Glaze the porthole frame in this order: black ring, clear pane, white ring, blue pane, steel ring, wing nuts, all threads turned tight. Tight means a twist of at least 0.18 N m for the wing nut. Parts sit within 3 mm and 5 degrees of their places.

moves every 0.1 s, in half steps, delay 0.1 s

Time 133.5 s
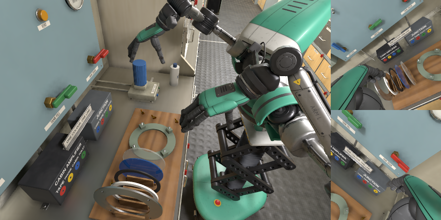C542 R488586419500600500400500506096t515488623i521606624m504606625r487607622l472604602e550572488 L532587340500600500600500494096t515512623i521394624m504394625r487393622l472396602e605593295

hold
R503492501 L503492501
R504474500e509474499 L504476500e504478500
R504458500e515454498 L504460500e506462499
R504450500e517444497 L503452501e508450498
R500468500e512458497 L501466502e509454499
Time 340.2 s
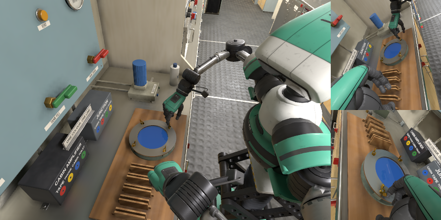C542 R517662415500600500425500433024t515521624i514576625m506543574r490540566l479539559e595607491 L510622312501600500535500406025t515473624i523433626m506432625r490460566l478461559e578595237

Ri502491499
hold
Ri501495499
R506494499i500498500
R504486500i501500500
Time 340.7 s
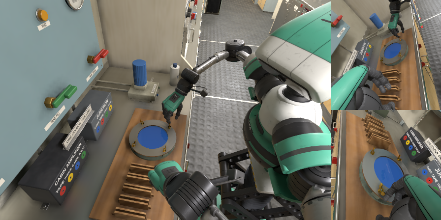C542 R516662416500600500425500433018t515521624i516566624m506543574r490540566l479539559e595607490 L511622312501600500534500406025t515473624i523433626m506432625r490460566l478461559e578595237

R503478498i500501500
R501474497i499504501
R487480498500494500500i499506501
R464488498497486499500i499505501
R441498498497480499500
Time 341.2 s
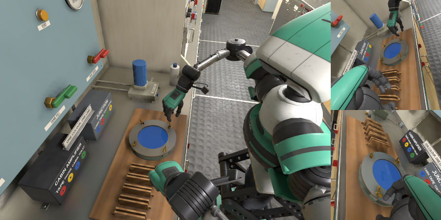C542 R516657415500600500426500432020t515522624i516569625m506543574r490540566l479539559e595606491 L511622312501600500535500406025t515473624i523433626m506432625r490460566l478461559e578595237

R424500497500480500500
R414500496501478502500
R409500497501478502500
R407500498500478500500
R411500496500480500500e422512456
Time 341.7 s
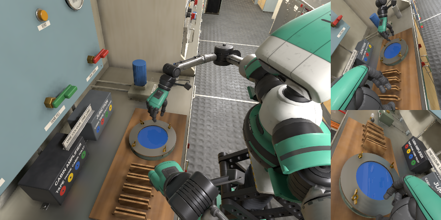C542 R500657415501600499439500421021t515522624i515572626m506543574r490540566l479539559e578612485 L511622312501600500535500406025t515473624i523433626m506432625r490460566l478461559e578595237

R418500496500480500500e428506455
R431500498501478502500e439504457
R451500499499482503500
hold
R494498501
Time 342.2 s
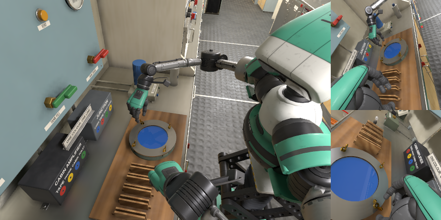C542 R478657414501600499456500410021t515522624i515572626m506543574r490540566l479539559e561614474 L511622312501600500535500406025t515473624i523433626m506432625r490460566l478461559e578595237

hold
hold
Rt508505501i505496500
Rt518511501i505490500
Rt517510500i504491500
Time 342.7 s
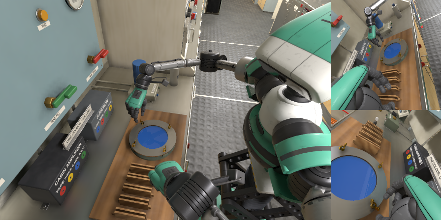C542 R477657414500600499456499410020t517522624i517571626m506543574r490540566l479539559e560614473 L511622312501600500535500406025t515473624i523433626m506432625r490460566l478461559e578595237

Rt515506499
Rt509502499
hold
hold
hold
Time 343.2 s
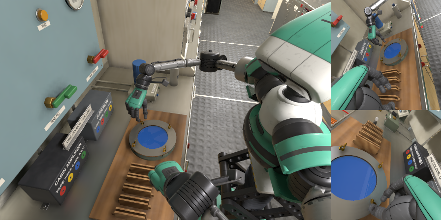C542 R477657414500600499456499410006t539532624i521562626m506543574r490540566l479539559e560614473 L511622312501600500535500406025t515473624i523433626m506432625r490460566l478461559e578595237

hold
R502500503502540499500
R504504507502576499500
R504510507500566500500
R504516502
R500522500500506500500
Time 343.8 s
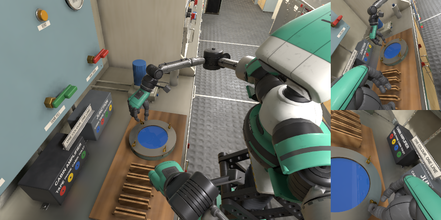C542 R478658415501600500428500431006t539532624i521562626m506543574r490540566l479539559e565613477 L511622312501600500534500406025t515473624i523433626m506432625r490460566l478461559e578595237

R500522500
R500514500
hold
hold
hold
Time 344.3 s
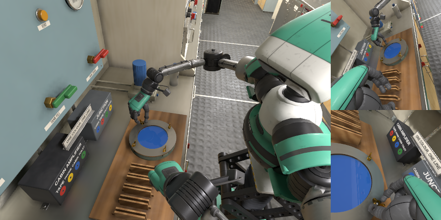C542 R478662415501600500426500433006t539532624i521562626m506543574r490540566l479539559e566615477 L511622312501600500535500406025t515473624i523433626m506432625r490460566l478461559e578595237

hold
Rt499507499i500494500
hold
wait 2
Ri501497499
Ri501496499
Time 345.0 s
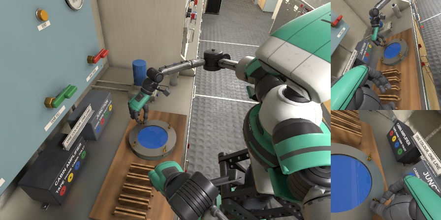C542 R478661415501600500426500433000t538538623i521557626m506543574r490540566l479539559e566615477 L511622312501600500535500406025t515473624i523433626m506432625r490460566l478461559e578595237

Ri501495498
Rt500501500i500495498
Rt500502500i499494498
Rt501503499
Ri498495498
Rt500504498i498496498
Rt501504498
R503500501500508500500i500498500
R504498502500524500500
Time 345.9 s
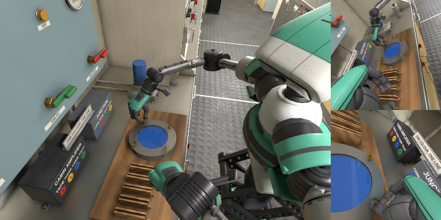C542 R478662415501600500426500433000t539540622i519554625m506543574r490540566l479539559e566615477 L511622312501600500535500406025t515473624i523433626m506432625r490460566l478461559e578595237

R504498502500536500500
R505500501500540500500
R505500501500540500500
R505500501502540499500
R505500501502540499500
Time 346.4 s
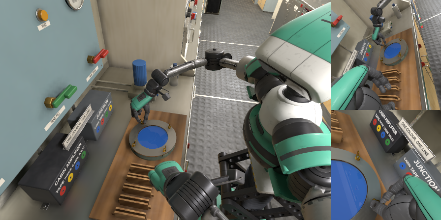C542 R479662415501600499410500455000t539539622i520556626m506543574r490540566l479539559e568614479 L511622312501600500535500406025t515473624i523433626m506432625r490460566l478461559e578595237

R504500500500542500500
R504500500500542500500
R504500500500540500500t499500501i501499499
R504500500500540500500t498501501i502499499
R506500499502540499500t500503500i503498498
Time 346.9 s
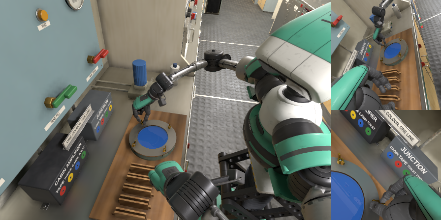C542 R480661416501600499401501489000t539538623i520557626m506543574r490540566l479539559e567615478 L511622312501600500535500406025t515473624i523433626m506432625r490460566l478461559e578595237

R506500499502542499500t501505499i502495498
R505500497500540500500t500508498i499493498
R505500497500540500500t500510496i497490497
R505500497502540499500
R503500498502542499500
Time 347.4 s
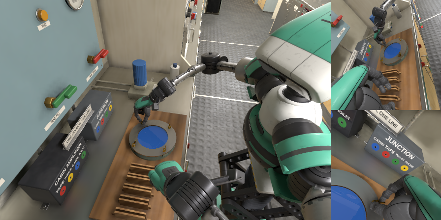C542 R482661416501600499404501528000t537538624i522558626m506543574r490540566l479539559e563618474 L511622312501600500535500406025t515473624i523433626m506432625r490460566l478461559e578595237

R503500498500542500500
R505498497501540502500
R505498497503540501500
R503500498502534499500t503503499i499497499
R503500498500526500500t501505499i498494499
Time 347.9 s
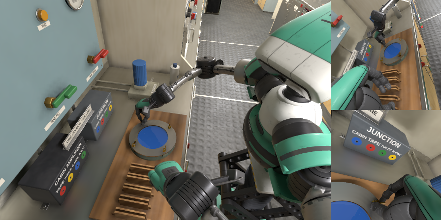C542 R482662415500600500418500557000t537537623i522558626m506543574r490540566l479539559e557620468 L511622312501600500535500406025t515473624i523433626m506432625r490460566l478461559e578595237

R503500498500518500500t501507498i498492498
R502500499500514500500t500511497i498489497
R502500499499514498500t500513496i499487496
R503500501499514498500t500515495
R503500501502514499500
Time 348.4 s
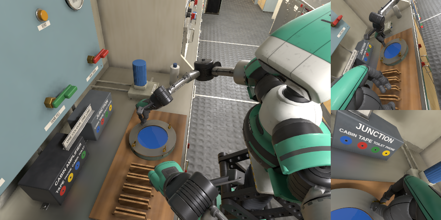C542 R483661414500600499428501570000t536537624i520558627m506543574r490540566l479539559e554621465 L511622312501600500535500406025t515473624i523433626m506432625r490460566l478461559e578595237

R503500501502512499500
R502500499500512500500
R503500501500512500500
R503500501500512500500
R502500499500512500500
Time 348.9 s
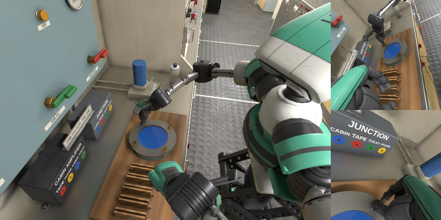C542 R483661414500600500437501577000t536539624i520558627m506543574r490540566l479539559e552622462 L511622312501600500535500406025t515473624i523433626m506432625r490460566l478461559e578595237

R502500499500514500500
R502500499500514500500
R502500499500512500500
R502500499500512500500
R503500501500512500500
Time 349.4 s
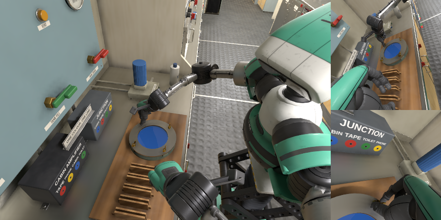C542 R483661414500600500445500583000t535538624i520558627m506543574r490540566l479539559e551623459 L511622312501600500535500406025t515473624i523433626m506432625r490460566l478461559e578595237

R502500499500512500500
R500500500500512500500
R502500499500514500500
R502500499500514500500
R502500499500512500500t506501498
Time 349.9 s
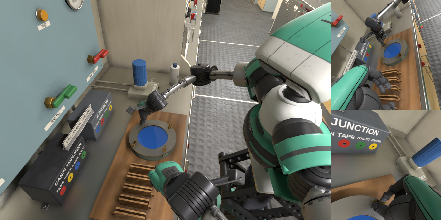C542 R483661413500600500454500589000t535538624i520558627m506543574r490540566l479539559e549624457 L511622312501600500535500406025t515473624i523433626m506432625r490460566l478461559e578595237

R502500499500512500500t501502499
R502500499499512498500t501504498
R501500497499512498500t501508497
R502500496500512500500t501511496
R502498496500512500500t500515495
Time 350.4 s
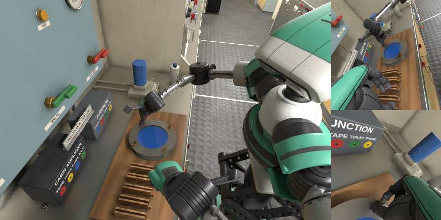C542 R483661413500600500462501593000t535535624i520557627m506543574r490540566l479539559e547621456 L511622312501600500534500406025t515473624i523433626m506432625r490460566l478461559e578595237

R501498497500512500500
R501498497500512500500
R502498499500512500500
R502498499500512500500
R502500499500514500500
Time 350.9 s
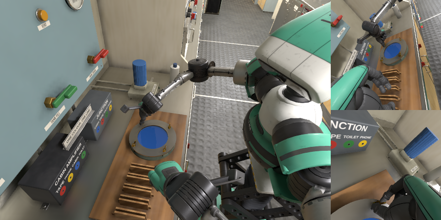C542 R483661413500600500472500596000t533537624i520559627m506543574r490540566l479539559e545616454 L511622312501600500535500406025t515473624i523433626m506432625r490460566l478461559e578595237

R502500499500514500500
R502498499500512500500
R502498499499512498500
R502500499499512498500
R501500497500518500500
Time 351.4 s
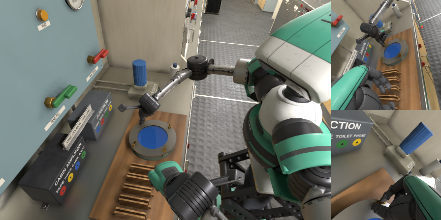C542 R483661413500600500481500598000t533537624i520559627m506543574r490540566l479539559e543612453 L511622312501600500535500406025t515473624i523433626m506432625r490460566l478461559e578595237

R502500496500526500500
R501498495500534500500
R500498496500536500500
R500500496500530500500
hold
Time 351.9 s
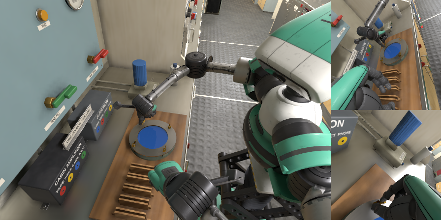C542 R483661412500600500506500600000t532537624i520560627m506543574r490540566l479539559e540606448 L511622312501600500535500406025t515473624i523433626m506432625r490460566l478461559e578595237

Rt507504499
Rt502507499
Rt501510498
R502500499500498500500t500514496e501484502
R501500502497482499500t500517494e503466512
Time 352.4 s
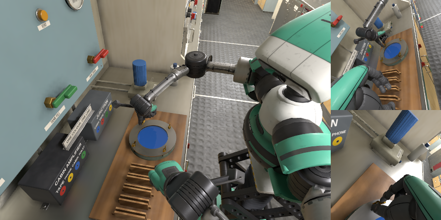C542 R483661412500600500510500599000t532536625i520559627m506543574r490540566l479539559e539605447 L511622312501600500534500406025t515473624i523433626m506432625r490460566l478461559e578595237

R502500503497462499500t500519492e511452526
R501500506497452499500e514454531
R501498506500454500500
R500498504500470500500
R499498503
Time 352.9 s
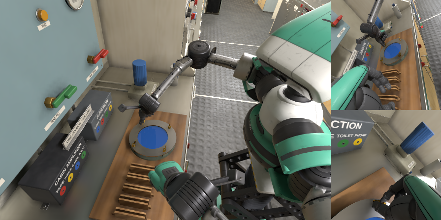C542 R483661412501600500481501598000t533541623i520558627m506543574r490540566l479539559e541595452 L511622312501600500535500406025t515473624i523433626m506432625r490460566l478461559e578595237

hold
hold
Rt513486499i500503500
Rt516478498i500504500
Rt516478497i500505501
Rt508491498i500502500
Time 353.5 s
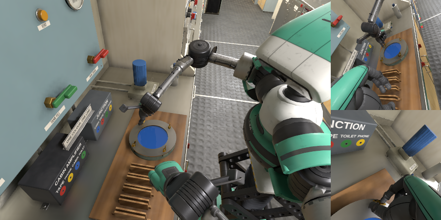C542 R483661413501600500475501597006t543530622i519560626m506543574r490540566l479539559e542595453 L511622312501600500534500406025t515473624i523433626m506432625r490460566l478461559e578595237

Rt496506501i501500499
Rt491511503
Rt491509502
Rt495505501
Rt497503500
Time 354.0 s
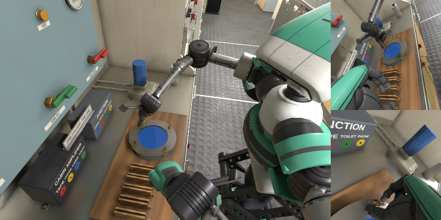C542 R483661413501600499476501597008t542529623i520561626m506543574r490540566l479539559e542595453 L511622312501600500535500406025t515473624i523433626m506432625r490460566l478461559e578595237

hold
hold
R499490503500484500500
R499482505500466500500
R498476508498446501500
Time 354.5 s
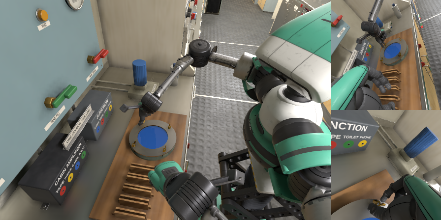C542 R483660413501600499469501595005t539532623i520561626m506543574r490540566l479539559e542595454 L511622312501600500535500406025t515473624i523433626m506432625r490460566l478461559e578595237

R496476509498428501500e538476554
R494482509498408501500e552476567
R492494510498396501500e562490572
R491498508499388503500e569500571
R490500506499388503500e565508561
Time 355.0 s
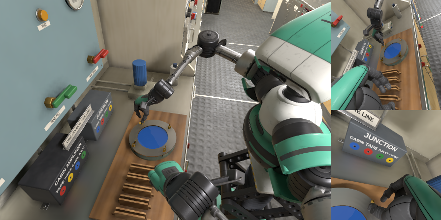C542 R481656415501600499413501550005t539532623i520561626m506543574r490540566l479539559e553590468 L511622312501600500535500406025t515473624i523433626m506432625r490460566l478461559e578595237

R490498503498394501500e558506549
R489500502498400501500e539500530
R488500500498406501500e525498518
R489500497498414501500e509506506
R489498497497418502500e497514499
